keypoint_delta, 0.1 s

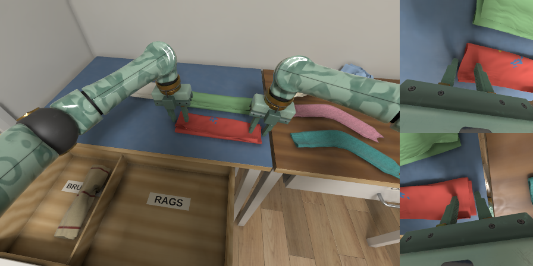R 187 443 381, -14 99 3, 97 14 -18, 33. L -68 442 436, 15 99 -3, 97 -15 -17, 34. Base. Head 5 50. Camera 1242, 0 77 64, 100 0 0

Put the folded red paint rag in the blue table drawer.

R500503501 L500503501 B500500500
